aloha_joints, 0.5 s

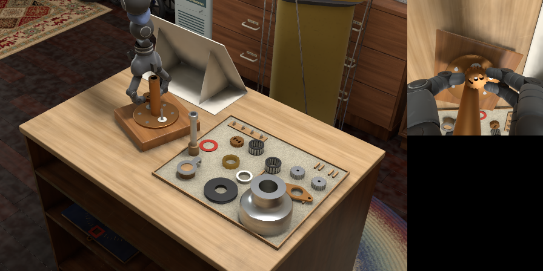R joints 98 72 -123 111 -62 -6 -19, 602 -518 89, 3 5 -100, -83 56 0, 37, tips 0 -30 158, 15 29 160, -15 29 160. Torso joints 835. Base. Camera 2101 -9 1175, -77 -16 -62, -21 98 0
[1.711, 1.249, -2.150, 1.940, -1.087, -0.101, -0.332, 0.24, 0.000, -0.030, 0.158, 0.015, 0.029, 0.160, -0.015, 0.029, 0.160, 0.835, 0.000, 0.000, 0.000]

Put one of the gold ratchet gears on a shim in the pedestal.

[1.633, 1.261, -2.135, 1.910, -0.992, -0.105, -0.383, 0.14, 0.000, -0.024, 0.156, 0.015, 0.022, 0.158, -0.015, 0.023, 0.158, 0.836, 0.000, 0.000, 0.000]
